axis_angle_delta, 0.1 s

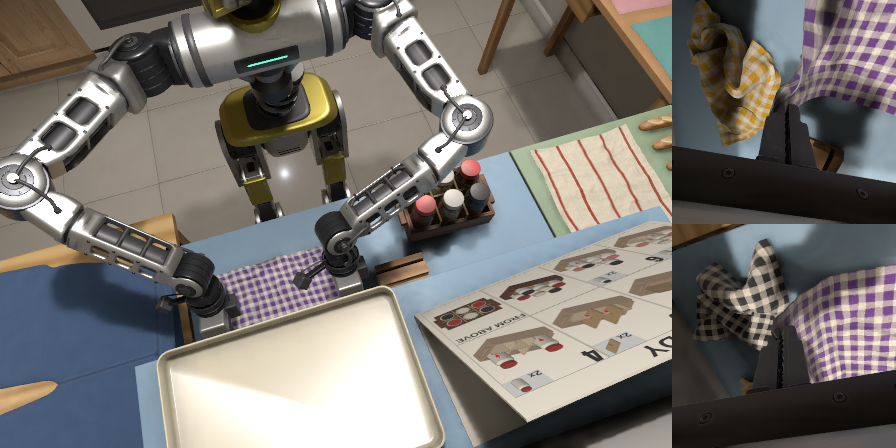R 509 -224 941, 37 0 -93, -93 0 -37, 2. L 510 30 943, 37 0 -93, -93 -1 -37, 2. Base. Camera 713 -22 1849, -38 7 -92, 28 96 -4

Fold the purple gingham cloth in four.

right position: -1.3 -0.2 0.0; gripper: 0.0
left position: -1.3 -0.2 -0.1; rotation: 0.58 -0.62 -0.53 0.5; gripper: 0.0
